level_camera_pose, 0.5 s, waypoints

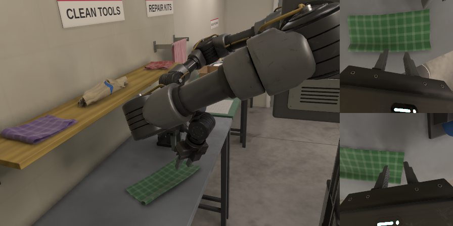R -13 556 961, -4 100 -4, 47 6 88, 37. L 10 548 804, -33 90 29, 86 16 49, 39. Base. Camera 637, -3 38 92, 100 8 0
R497639490496600496547506588037 L502637451467590529586516549039 B500500500

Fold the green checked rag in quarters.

R497643491495600495565507576037 L515642464460586532571507570039
